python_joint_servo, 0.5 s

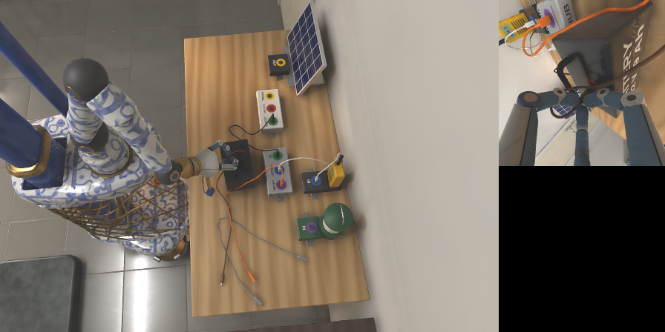R joints 9 17 -27 139 99 53 97, 484 -74 924, 71 37 -60, -65 67 -36, 9, tips 0 -14 132, 10 6 131, -11 7 132. Torso joints 476. Base. Camera 519 -565 2034, 2 38 -93, 100 -10 -2
arm.servo_j([0.152, 0.299, -0.480, 2.428, 1.721, 0.916, 1.689])
arm.gripper.move(0.009)
arm.move_thumb(0.000, -0.014, 0.132)
arm.move_index(0.010, 0.006, 0.131)
arm.move_middle(-0.011, 0.007, 0.132)
torso.move(0.476)
base.move(0.000, 0.000, 0.000)

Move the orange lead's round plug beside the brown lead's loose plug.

arm.servo_j([0.156, 0.287, -0.485, 2.430, 1.705, 0.916, 1.699])
arm.gripper.move(0.017)
arm.move_thumb(0.000, -0.018, 0.133)
arm.move_index(0.014, 0.008, 0.132)
arm.move_middle(-0.015, 0.009, 0.132)
